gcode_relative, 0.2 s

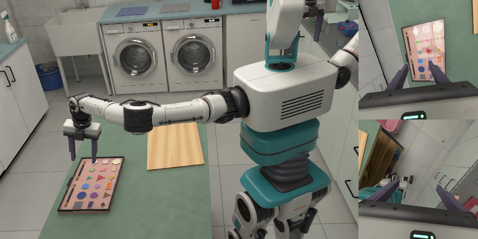R 315 -307 392, 0 0 -100, 0 -100 0, 128. L 289 728 145, 9 19 -98, -42 -89 -20, 70. Base. Camera -816 691 963, 79 -27 -55, -37 -92 -8

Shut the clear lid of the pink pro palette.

M2
